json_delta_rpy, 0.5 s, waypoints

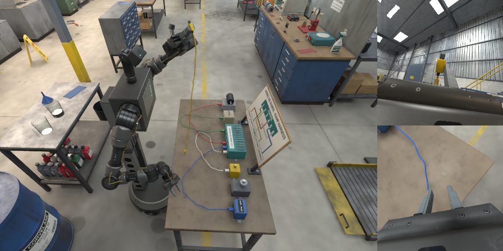R 344 -439 940, 42 -33 -84, -62 -79 0, 35. L 420 -73 1837, 55 -48 68, -66 -75 0, 19. Base. Camera 481 -1025 2163, -6 70 -71, 100 6 -2

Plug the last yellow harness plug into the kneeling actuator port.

{"right": {"position": {"x": 0.0, "y": 0.1, "z": -0.2}}, "left": {"position": {"x": -0.2, "y": 0.0, "z": 0.2}, "grip": 0.00}}
